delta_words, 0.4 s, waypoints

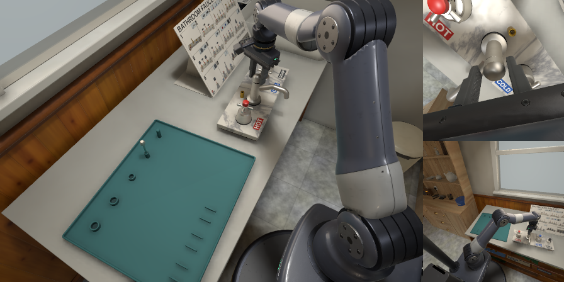R 149 597 709, -1 100 0, -63 -1 78, 39. Base. Camera 749, -1 81 59, 100 2 0

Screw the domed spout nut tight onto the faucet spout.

R down 1 away 1 ccw 48 close 39 B500500500
